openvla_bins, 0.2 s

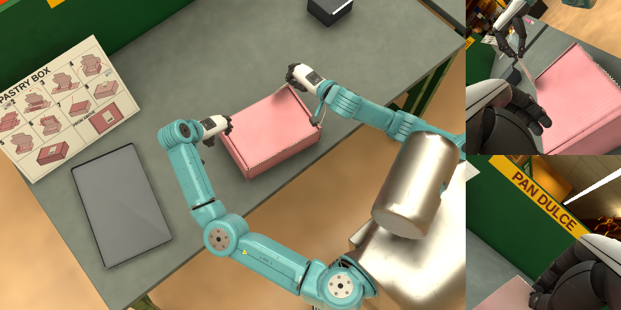R 171 -221 1547, -32 -3 95, -53 -83 -20, 0, tips 14 41 123, 19 51 125, 4 52 125. L -42 -52 1514, 8 28 96, -74 66 -13, 38, tips 15 -21 125, 21 -73 125, 4 -74 126. Base. Camera 1527, -6 -40 -91

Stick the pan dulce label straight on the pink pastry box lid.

105 155 117 141 116 133 0 128 128 128 128 128 128 128 126 127 128 128 128 128 128 128 99 128 128 128 128 128 128 128 128 128 128 128 128
